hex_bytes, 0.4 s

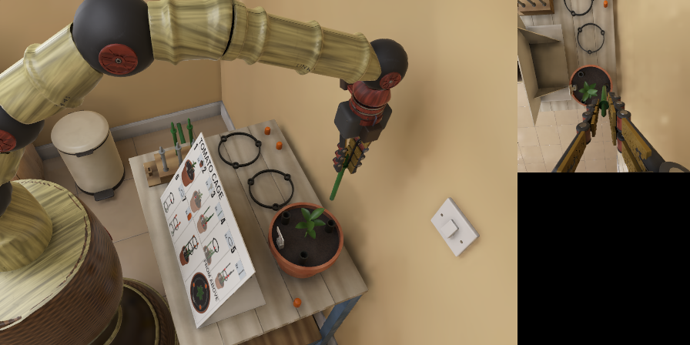R 221 737 550, -1 100 1, 94 1 33, 16. Base. Camera 1838, 3 82 57, 100 -4 0

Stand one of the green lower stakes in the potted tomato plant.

72984EAEA800800800FFF800800800
